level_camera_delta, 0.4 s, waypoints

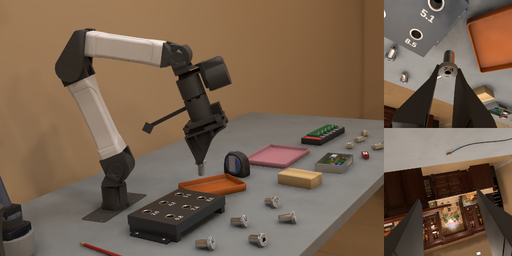R -291 369 681, 81 56 -18, 25 -5 97, 75. L -6 369 1313, 30 95 -5, 14 0 99, 25. Camera 488, -1 22 98, 100 6 0

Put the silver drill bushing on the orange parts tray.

L524523567500468499495
